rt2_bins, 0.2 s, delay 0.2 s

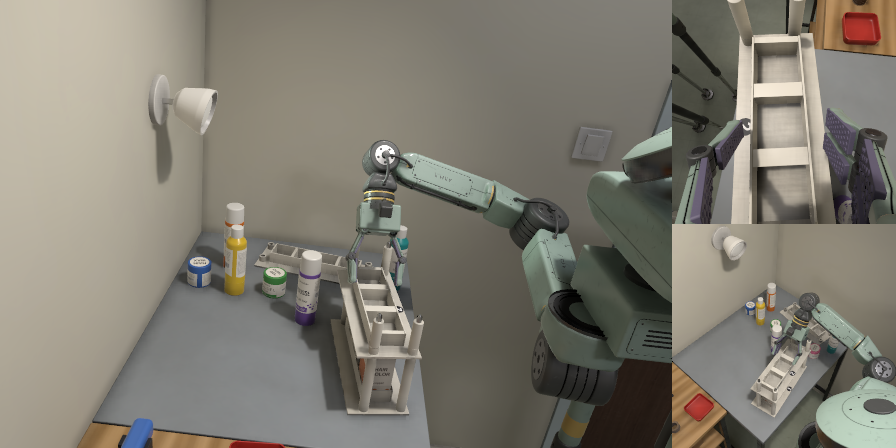R 542 -245 200, -6 57 -82, 100 10 0, 80. Base. Camera 657 790 800, -2 -90 -43, -99 -3 11

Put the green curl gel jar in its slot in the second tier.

0 138 99 139 128 128 100 79 128 128 128
